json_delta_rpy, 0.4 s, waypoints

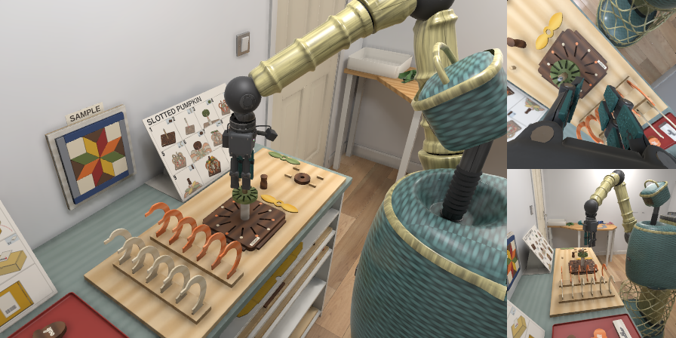R 537 47 232, 0 0 -100, -44 90 0, 38. Camera 38 721 803, 48 -69 -54, -82 -58 2

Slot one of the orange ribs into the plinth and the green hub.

{"arm": {"position": {"x": -45.8, "y": 85.6, "z": -26.2}, "rotation": {"roll": 0.4, "pitch": 0.1, "yaw": 42.9}, "grip": 0.25}}
